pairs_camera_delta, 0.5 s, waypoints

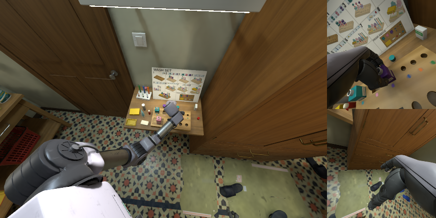R 310 581 556, 0 50 87, 71 -61 35, 96, tips 15 -12 123, 26 105 124, 5 106 125, -16 106 122, -40 102 103. L 76 11 890, 1 50 86, -13 86 -50, 31, tips 15 -23 124, 22 -69 126, 5 -69 126, -12 -43 56, -28 -41 51. Base. Head 45 60. Camera 856, 0 -50 -87

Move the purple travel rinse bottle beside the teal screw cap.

R: position x=+0 y=+0 z=+0 thumb thumb_x=+0 thumb_y=+0 thumb_z=+0 index index_x=+0 index_y=+0 index_z=+0 ring ring_x=+0 ring_y=+0 ring_z=+0 | L: position x=+0 y=+6 z=+11 rotation rx=+0.2 ry=-0.3 rz=+0.2 grip=-14 thumb thumb_x=+1 thumb_y=-15 thumb_z=-4 index index_x=-1 index_y=+7 index_z=-2 middle middle_x=+0 middle_y=+9 middle_z=-3 ring ring_x=+0 ring_y=+0 ring_z=+0 little little_x=+0 little_y=+1 little_z=+0 | base forward=+0 left=+0 turn_left=+0.0
